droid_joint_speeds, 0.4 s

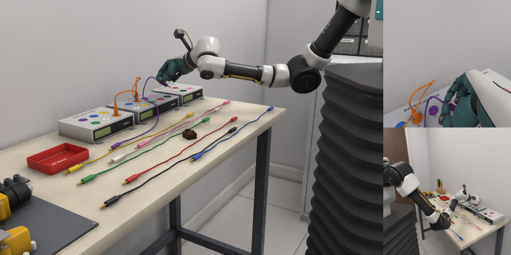R joints 15 26 88 -17 -57 105, 570 -492 104, 71 2 -70, 12 -99 10, 0, tips 18 34 106, 19 51 108, 6 44 68, -10 41 61, -22 41 54. Torso joints 362. Base. Camera 599 807 390, -11 -94 -33, -99 12 -1

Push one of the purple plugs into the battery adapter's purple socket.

[-0.23, 0.15, 0.31, 0.25, -0.36, -0.66, 1.00, 0.000, 0.000, 0.000, 0.000, 0.000, 0.000, 0.000, 0.000, 0.000, 0.000, 0.000, 0.000, 0.000, 0.000, 0.000, 0.000, 0.000, 0.000, 0.000]
